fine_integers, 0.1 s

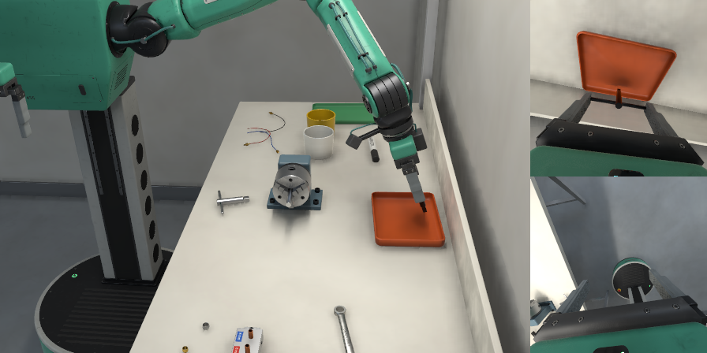R 569 100 303, 0 0 -100, 0 -100 0, 110. L 367 882 96, 0 34 -94, -100 -4 -2, 99. Camera 1511 750 756, -86 -14 -49, -13 99 -5
56937,10016,30341,31397,-4,-27,11000,36746,88185,9620,-20673,19875,3487,9933

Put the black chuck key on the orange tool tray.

56931,10035,30333,31405,-2,-14,11000,36804,88009,8958,-20674,19878,3484,8939
